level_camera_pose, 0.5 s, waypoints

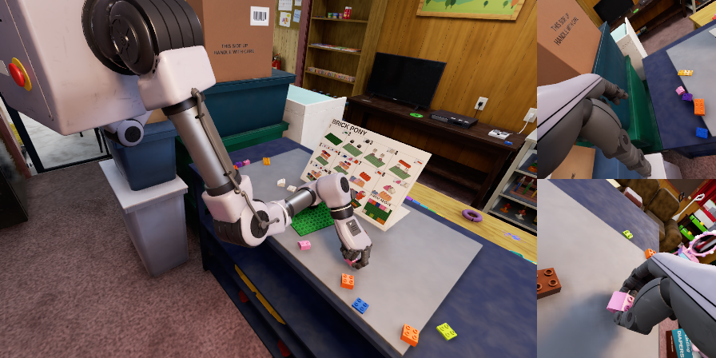R 278 596 529, 0 100 0, 57 0 -82, 25, tips 14 25 124, 22 66 125, 5 66 125, -12 42 56, -28 39 52. L -332 290 1068, 0 100 0, -56 0 -83, 96, tips 15 12 123, 26 -105 124, 5 -106 125, -16 -106 122, -40 -102 103. Base. Camera 642, 3 53 84, 100 -5 0
R569649382500600500557500418025t500500500i500500500m500500500r500500500l500500500 L417572517500600500444500417096t500500500i500500500m500500500r500500500l500500500 B500500500

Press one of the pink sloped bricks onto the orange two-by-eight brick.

R561646393501600500593499464010t505536486i498481494m500482492r500499500l500499500
